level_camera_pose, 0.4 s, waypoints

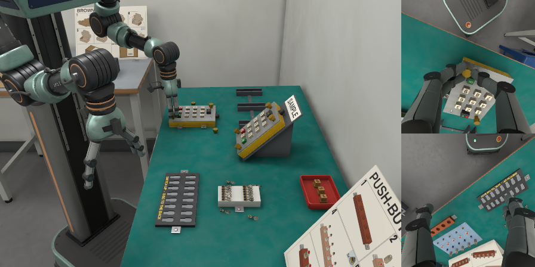R -219 477 628, 0 100 0, 61 0 79, 126, tips 0 -75 146, 12 74 147, -12 74 147. L -135 626 1136, 0 100 -1, -27 1 96, 8, tips 0 13 145, 12 -11 146, -12 -13 146. Base. Camera 679, -2 54 84, 100 4 0
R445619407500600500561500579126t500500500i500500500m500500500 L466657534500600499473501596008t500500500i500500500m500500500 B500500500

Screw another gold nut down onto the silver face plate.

L467656534500600500563500578000t500494498i500505498m500504499
